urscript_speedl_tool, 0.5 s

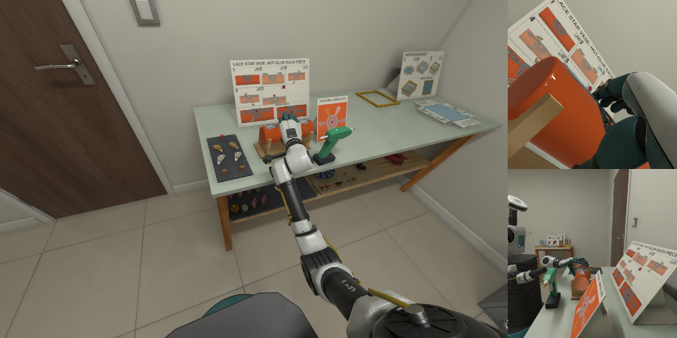R 149 411 598, 9 60 79, -21 -77 61, 89, tips 15 -4 125, 21 99 126, 4 100 125, -12 99 122, -28 100 105. Base. Camera 506, 5 74 68, 100 -6 0

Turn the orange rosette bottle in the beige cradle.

speedl(in_tool([0.000, 0.000, 0.003, 0.00, 0.00, 0.00]), a=5)
rq_move(59)
set_thumb([0.000, 0.014, 0.000])
set_index([0.000, -0.016, 0.000])
set_middle([0.000, -0.017, 0.001])
set_ring([0.000, -0.018, 0.000])
set_little([-0.001, -0.008, 0.003])
set_base([0.000, 0.000, 0.000])
